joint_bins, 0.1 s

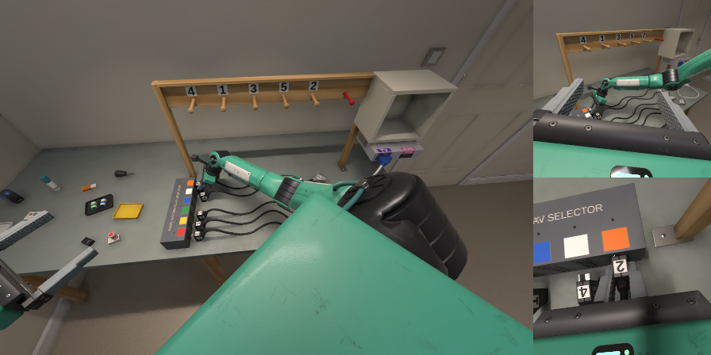R joints 36 22 -24 53 -119 58 -56, 756 -284 50, 40 45 -80, 75 -66 1, 19. L joints 15 18 -6 131 86 -69 139, 471 71 470, 24 -97 -7, -96 -23 -16, 110. Torso joints 774. Camera 109 -58 802, 45 -48 -75, -73 -68 0

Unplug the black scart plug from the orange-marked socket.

126 130 129 131 129 129 128 0 128 128 128 129 128 128 128 255 128
